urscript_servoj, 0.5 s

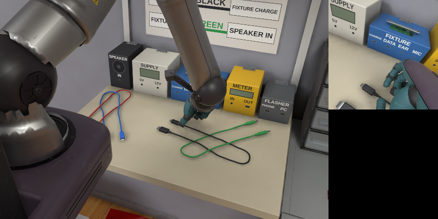R joints 20 62 -18 104 -69 -48 64, 511 -151 24, 3 37 -93, 100 -9 0, 12, tips 17 28 106, 17 66 108, 6 43 74, -10 40 66, -22 39 59. Torso joints 815. Base. Camera -256 -306 579, 80 23 -55, 28 -96 1
servoj([0.3428, 1.0780, -0.3213, 1.8128, -1.2097, -0.8416, 1.1250])
rq_move(224)
set_thumb([0.017, 0.028, 0.106])
set_index([0.017, 0.066, 0.108])
set_middle([0.006, 0.043, 0.074])
set_ring([-0.010, 0.040, 0.066])
set_little([-0.022, 0.039, 0.059])
set_torso([0.815])
set_base([0.000, 0.000, 0.0000])

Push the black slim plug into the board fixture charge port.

servoj([0.2889, 1.1377, -0.2925, 1.8191, -1.0235, -0.8161, 1.0589])
set_middle([0.006, 0.043, 0.075])
set_ring([-0.010, 0.040, 0.067])
set_little([-0.021, 0.039, 0.060])
set_base([0.000, 0.000, -0.0001])
